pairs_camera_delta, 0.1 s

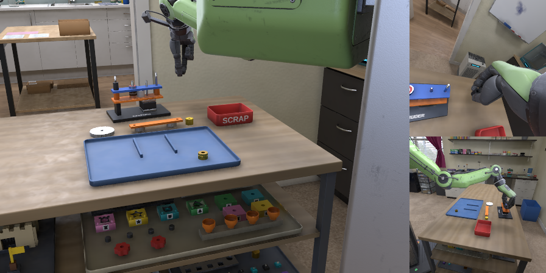R -72 -196 1240, 0 93 36, 13 -36 93, 5, tips 14 35 125, 25 55 126, 6 54 125, -10 42 57. Base. Camera 1245, -1 -93 -36

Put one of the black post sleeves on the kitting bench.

position x=+37 y=+30 z=+17 rotation rx=+0.0 ry=+6.1 rz=+2.3 grip=-5 thumb thumb_x=+2 thumb_y=+10 thumb_z=-3 index index_x=-2 index_y=-7 index_z=-3 middle middle_x=+0 middle_y=-4 middle_z=-2 ring ring_x=+0 ring_y=-1 ring_z=+0 | base forward=+0 left=+0 turn_left=+0.0
